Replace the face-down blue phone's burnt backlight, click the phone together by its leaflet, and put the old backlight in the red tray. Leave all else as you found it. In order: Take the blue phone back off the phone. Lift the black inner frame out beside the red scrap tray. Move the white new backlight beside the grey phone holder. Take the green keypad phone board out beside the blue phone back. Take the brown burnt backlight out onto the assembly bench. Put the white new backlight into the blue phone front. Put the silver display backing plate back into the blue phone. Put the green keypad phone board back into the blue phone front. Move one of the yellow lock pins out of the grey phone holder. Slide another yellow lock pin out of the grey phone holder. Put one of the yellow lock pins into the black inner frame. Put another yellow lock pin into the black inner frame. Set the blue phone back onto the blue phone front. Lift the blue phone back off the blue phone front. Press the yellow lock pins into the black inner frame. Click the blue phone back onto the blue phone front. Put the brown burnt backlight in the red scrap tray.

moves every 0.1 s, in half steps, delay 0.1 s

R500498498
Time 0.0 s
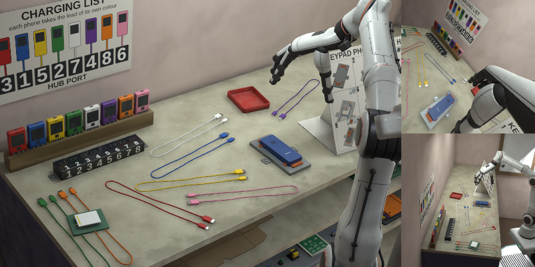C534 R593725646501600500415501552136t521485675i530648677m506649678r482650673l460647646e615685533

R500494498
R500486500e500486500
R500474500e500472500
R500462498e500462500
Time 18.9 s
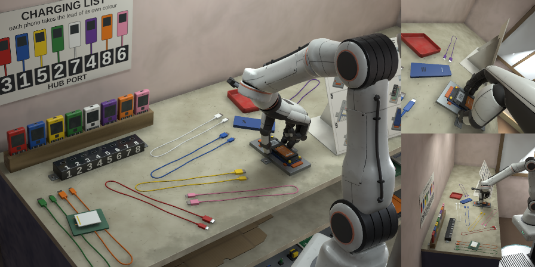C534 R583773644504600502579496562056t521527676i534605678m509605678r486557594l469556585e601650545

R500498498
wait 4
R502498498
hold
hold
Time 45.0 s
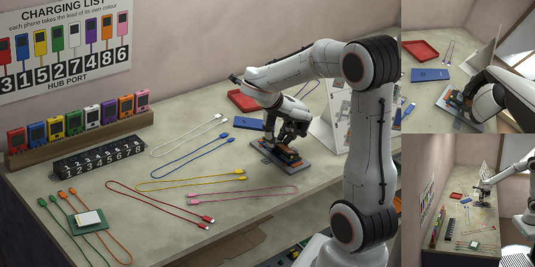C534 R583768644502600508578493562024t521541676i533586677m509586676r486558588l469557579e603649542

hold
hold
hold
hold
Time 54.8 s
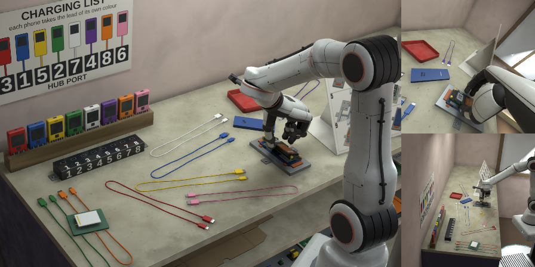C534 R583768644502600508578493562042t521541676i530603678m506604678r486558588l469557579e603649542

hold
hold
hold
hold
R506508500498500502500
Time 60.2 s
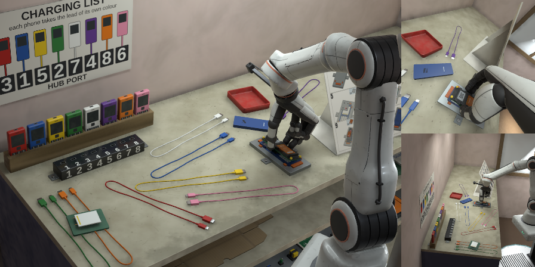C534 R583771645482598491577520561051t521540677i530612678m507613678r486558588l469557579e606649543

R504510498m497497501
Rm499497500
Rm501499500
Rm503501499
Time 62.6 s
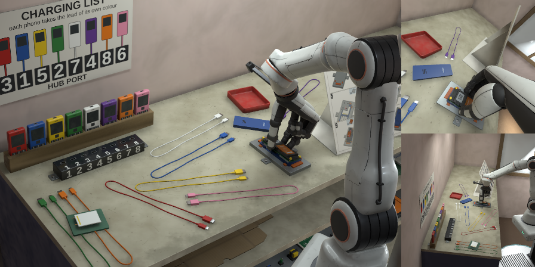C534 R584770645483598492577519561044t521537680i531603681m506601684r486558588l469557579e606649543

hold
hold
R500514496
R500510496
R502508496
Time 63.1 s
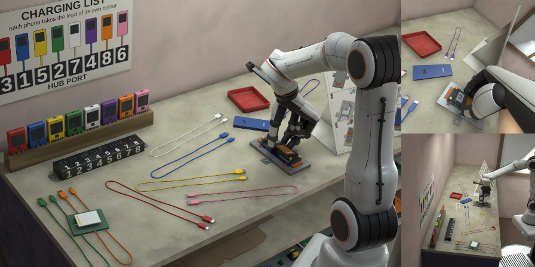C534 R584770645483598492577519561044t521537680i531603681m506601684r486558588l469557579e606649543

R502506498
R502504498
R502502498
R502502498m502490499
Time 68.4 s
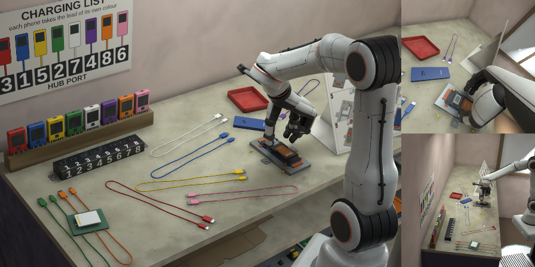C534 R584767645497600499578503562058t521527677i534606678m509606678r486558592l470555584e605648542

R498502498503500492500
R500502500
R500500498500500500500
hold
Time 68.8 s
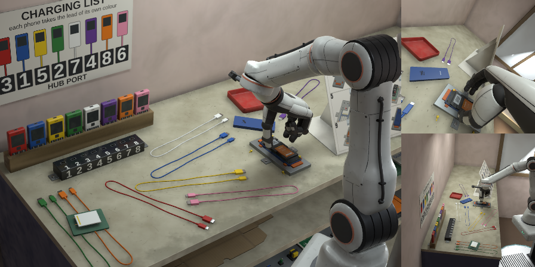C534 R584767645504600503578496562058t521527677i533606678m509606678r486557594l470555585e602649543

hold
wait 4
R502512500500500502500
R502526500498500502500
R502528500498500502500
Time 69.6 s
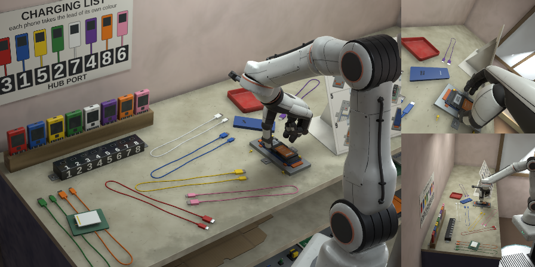C534 R584768644503600503578496562058t521527677i533606678m509606678r486557594l470555585e602649543

R500518500
R500508500
R500502500
hold
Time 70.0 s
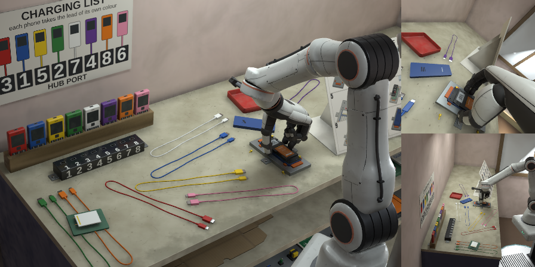C534 R584773645502600502578497562058t521527677i533606678m509606678r486557594l470555585e601650546

hold
Rt500505500i500495500m500495500
hold
Rt500505500i500494500m500495500
Rt500505500i500494500m500495500
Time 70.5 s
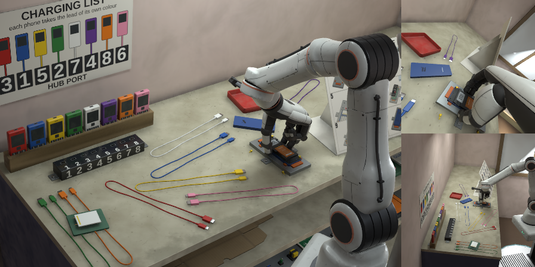C534 R583773645502600502578497562052t521529677i533601678m509601678r486557594l470555585e601650545

R502500500500500500500t500506500i500494500m500495500
Ri500499500m501500500
Rt500507499m500501499
Rt501508499i500494499m500495499
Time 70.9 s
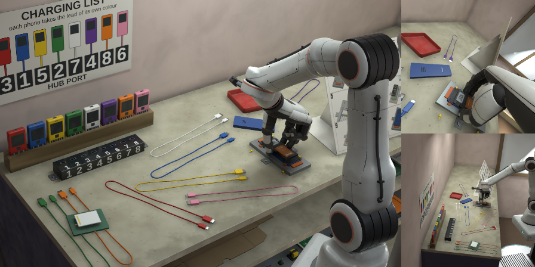C534 R584773645502600501578498562047t521531677i534599679m509599678r486557594l470555585e601650545

Rt502522495i499486497m499487497r500501496l500501497
Rt503535490i498479495m499482494r500500496l501501496
Rt504539488i497479494m499481493r500500496
Rt504540488i497478494m499481493r500500496l501501496
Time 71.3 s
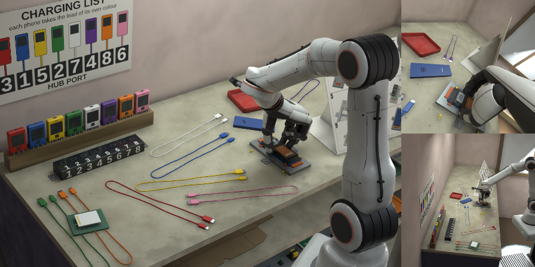C534 R584773645502600501578498562042t521533677i534597678m509597678r486557590l470556581e601650545

Rr500500496
Rr500501496l500501497
Rt504539487r500501496l500501497
hold
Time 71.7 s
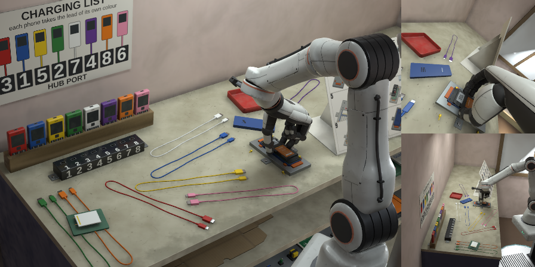C534 R584773645502600502578498562042t521533677i534597678m509597678r486558585l470557577e601650545

Rr499501496l500501497
hold
Rr499501497l500501497
hold
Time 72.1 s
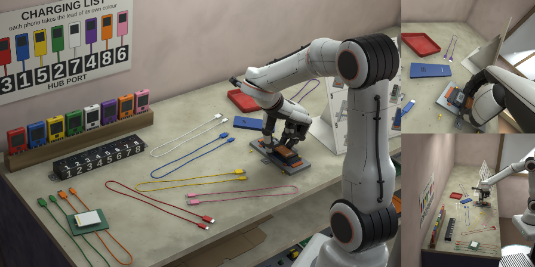C534 R584773645502600502578498562042t521534677i534597679m509597678r486559581l469559574e601650545

Rr500502499l500501499
R500500498
R500498498
R500496498
R500494498502500502500
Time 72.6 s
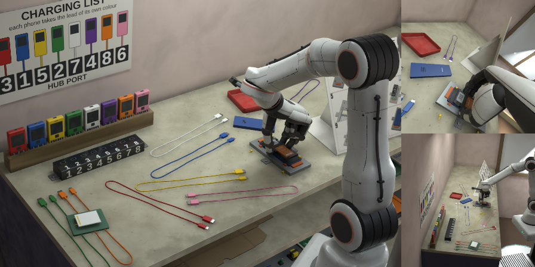C534 R584773645502600502578497562042t521534677i534597679m509597678r486560580l469560572e601650545

R500494498
R502494498502500502500
R502492498502500504500
R502492498504500504500
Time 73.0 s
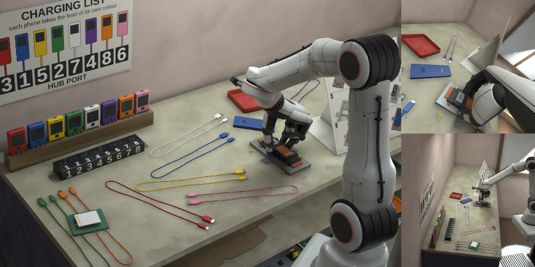C534 R584772645501600503578498562042t521534676i534597679m509597678r486560580l469560572e602649544

hold
R500492500
R500492500
hold
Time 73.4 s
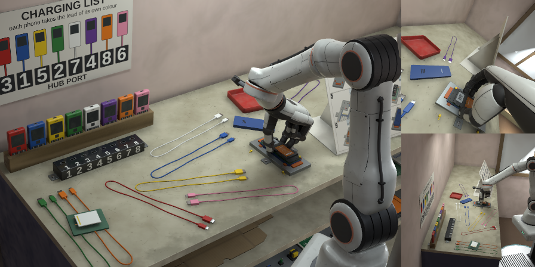C534 R584772645499600504578498562042t521534676i534597679m509597678r486560580l469560572e603649543

hold
hold
hold
hold
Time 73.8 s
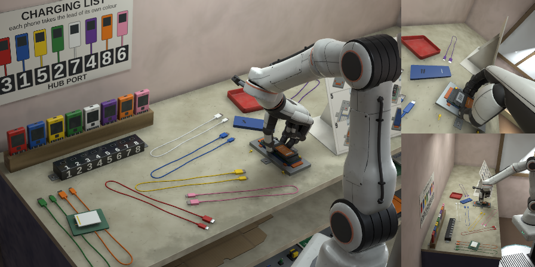C534 R584772645499600504578498562042t521534676i534597679m509597678r486560580l469560572e603649543

hold
hold
R500490498502500500500
R500490498504500500500
hold
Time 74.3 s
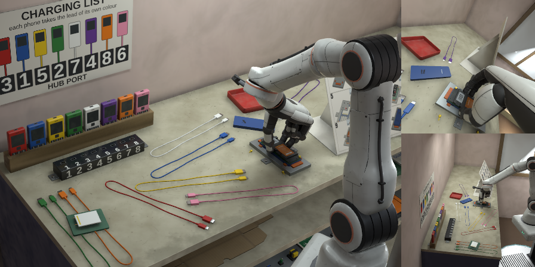C534 R584771645499600505579498562042t521534676i534597679m508597678r486560580l469560572e603649543

R500500498
Rt504538488i497477493r500501499
hold
R500500498500500500500
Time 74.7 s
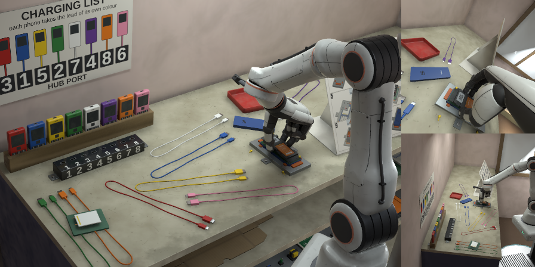C534 R584770645499600506579497562042t521534677i534597679m508597678r486561580l469560572e603649542

R502500496504500502500
R502498496508500503500
R502498496510500501500
R500498496510500499500
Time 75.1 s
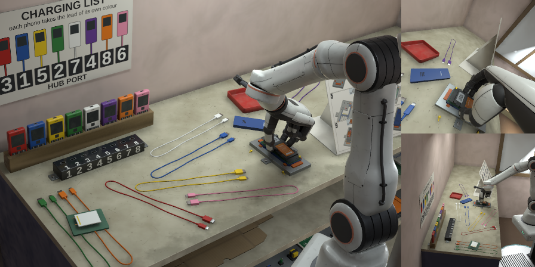C534 R584770644497599510579496561042t521534677i534597679m508597678r486561579l469560572e604648541

R500498496508502495500
R500496496508502493500
R498498496507502491500
R498498496507500489500
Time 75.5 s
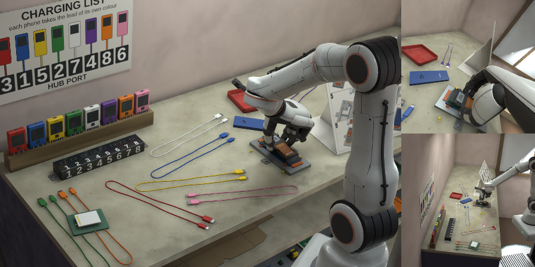C534 R584770644500599517579489560042t521534677i534597679m508597678r486561579l469560572e604648539

R498496498507500489500
R498496498507502491500
R498496498505502492500
R500496498504502494500
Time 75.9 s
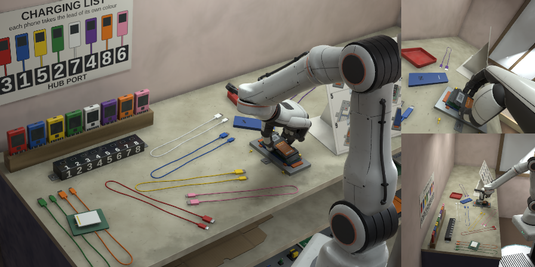C534 R583769644507597522579481559042t521534677i534597679m509597678r486561579l469560572e602648540

hold
hold
hold
R502494500498498502500
R502490500496498504500
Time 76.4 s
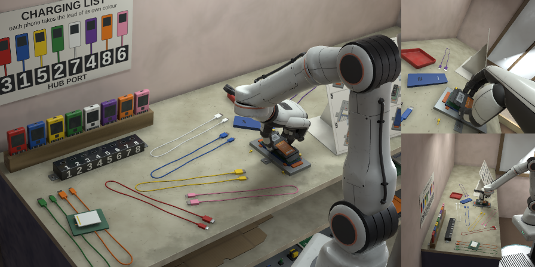C534 R583769644509597523579478558042t521534677i534597679m509597678r486561579l469560572e601649541

R504486500486500505500
R504482500476500506500
R504480502471498508500
R502482502473498508500
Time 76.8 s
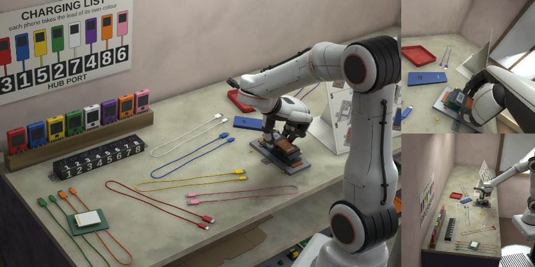C534 R584766644506599514579487560042t521534677i534597679m509597678r486561579l469560572e603648540

R502488500482498505500
hold
hold
R500498500
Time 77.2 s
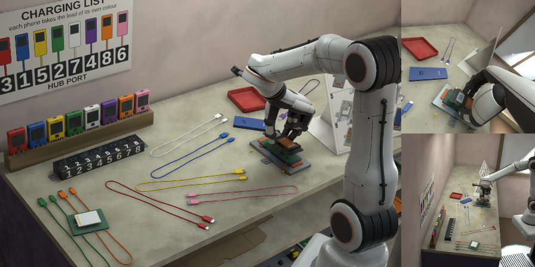C534 R584764643502600500578499562042t521534677i534597679m509597678r486561579l469560572e604648541

R500498502
R499494512502496500500
R500492526500488500500
R497494544500476500500
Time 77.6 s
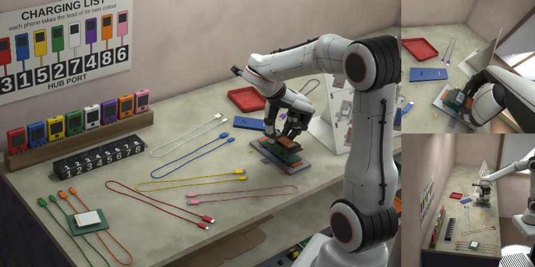C534 R584763644502600501578498563042t521534677i534597679m509597678r486561579l469560572e604648541

R496496558502468500500
R497498566502464500500
R497498568502462502500
R495498571502462502500
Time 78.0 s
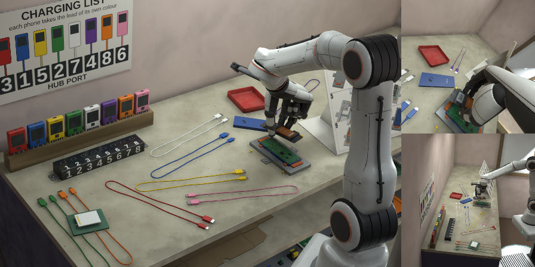C534 R583763656503600500562498579042t521534677i534597679m509597678r486561579l469560572e604649545

R495496571504462502500
R495496573504462502500
R495496573504462504500
R495498571502462504500
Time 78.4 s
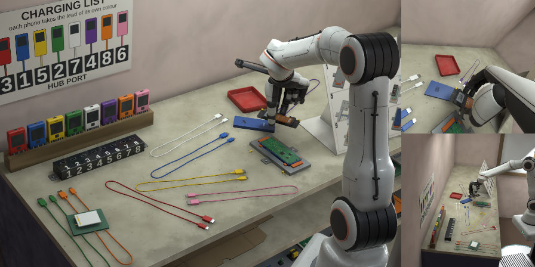C534 R582763672502600500536499593042t521534677i534597679m509597678r486561579l469560572e604651552

R495496571504464502500
R495496573504464502500
R495496569504464504500
R497496568504464504500
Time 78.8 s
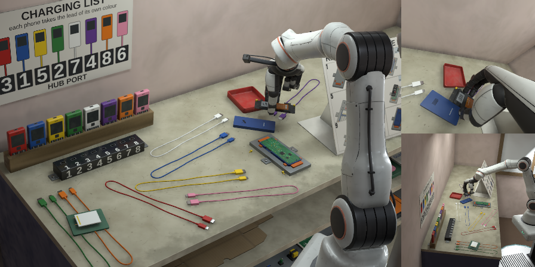C534 R581763688502600500509500600042t521534677i534597679m509597678r486561579l469560572e604656563

R499496566504466504500
R497496566504466504500
R495496569504466504500
R495498567502466504500
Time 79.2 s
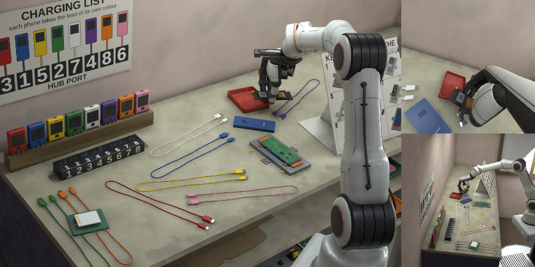C534 R580763703501600501482499598042t521534677i534597679m509597678r486561579l469560572e606663575

R495498565502466504500
R496498552502472504500
R497498538502478502500
R498498522504488502500
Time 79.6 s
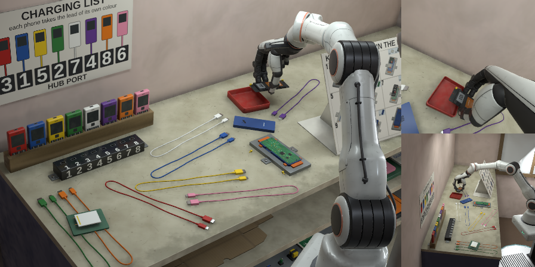C534 R579763716500600500458500591042t521534677i534597679m509597678r486561579l469560572e607674588

hold
R500496498502500502500
hold
R500496498500500502500
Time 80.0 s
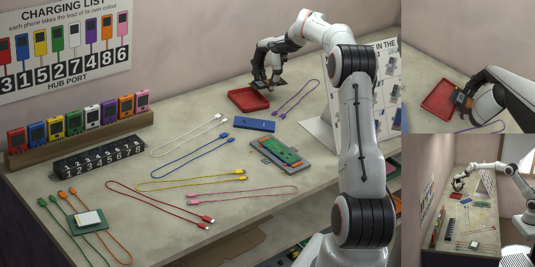C534 R578764720500600502453499588042t521534677i534597679m509597678r486561579l469560572e608677591

hold
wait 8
R500496496
hold
hold
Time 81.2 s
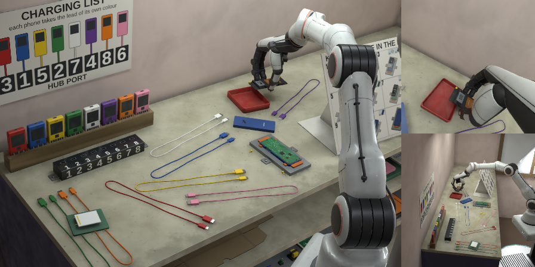C534 R578763719499600501453498588042t521534677i534597679m509597678r486561579l469560572e608677591

hold
R487502491
R475508484t505538488i497476493m500481493
R460514475502500498500
R452518471
